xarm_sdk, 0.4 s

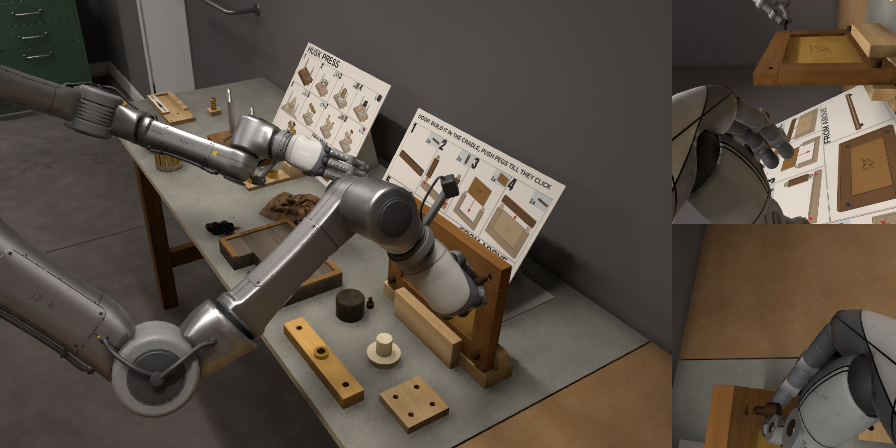R 769 -485 216, 76 36 -55, -3 -82 -58, 3, tips 16 36 134, 17 61 136, 7 48 68, -11 47 60. L 831 -45 174, 83 -30 -46, 12 92 -37, 54, tips 13 -16 134, 25 -85 135, 6 -86 135, -11 -87 131. Base. Camera 212 -1024 791, 43 73 -53, 86 -51 0
right.set_servo_cartesian([769.1, -485.1, 216.1, -133.4, -37.4, -34.9])
right.set_gripper_position(24)
right.move_thumb(16.1, 35.8, 134.0)
right.move_index(17.2, 61.5, 135.5)
right.move_middle(7.3, 48.4, 67.9)
right.move_ring(-10.8, 46.8, 60.4)
left.set_servo_cartesian([830.7, -45.1, 174.1, -141.3, 53.6, -154.8])
left.set_gripper_position(440)
left.move_thumb(12.9, -16.0, 133.9)
left.move_index(25.0, -85.5, 135.4)
left.move_middle(6.1, -86.3, 135.5)
left.move_ring(-10.9, -86.8, 131.4)
base.move(0.0, 0.0, 0.0)

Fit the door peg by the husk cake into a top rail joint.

right.set_servo_cartesian([771.7, -484.2, 215.4, -133.5, -37.4, -34.9])
right.set_gripper_position(5)
right.move_thumb(15.1, 48.8, 130.0)
right.move_index(19.2, 49.5, 131.0)
right.move_middle(7.3, 47.9, 68.2)
right.move_ring(-10.8, 46.9, 60.4)
left.set_servo_cartesian([830.9, -44.7, 173.8, -141.2, 53.6, -154.7])
left.set_gripper_position(441)
left.move_thumb(13.2, -16.0, 134.0)
left.move_index(25.0, -85.2, 135.4)
left.move_middle(6.1, -86.1, 135.5)
left.move_ring(-10.9, -86.6, 131.3)
base.move(0.1, 0.0, 0.0)
